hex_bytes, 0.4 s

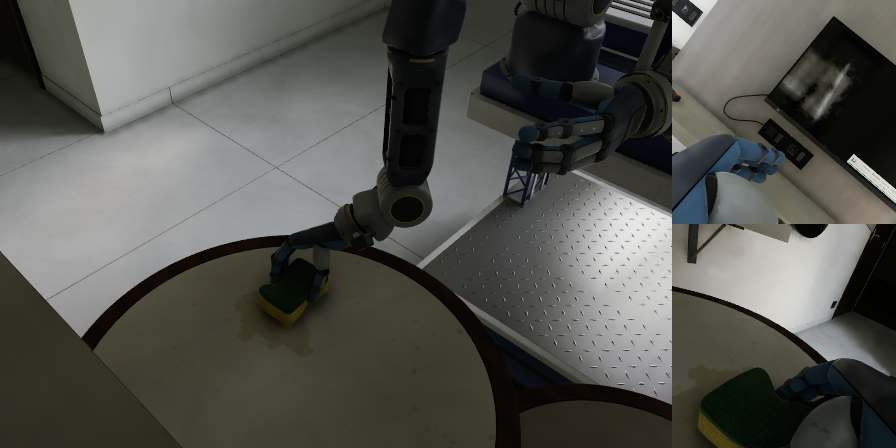R -61 691 635, -30 85 -43, -88 -8 47, 44, tips 15 11 105, 18 68 105, 4 67 105, -11 66 103. L 172 304 497, -99 -3 15, 15 1 99, 81, tips 13 10 103, 18 -89 104, 3 -89 105, -11 -90 102. Camera 1212, 0 67 75, 100 0 0

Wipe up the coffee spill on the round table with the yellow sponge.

7FD66E6308018007FFB5E7FE85B7F08007C87F88017EC8038008008008007FE7FC801800800000800800800800800800800800800800800800
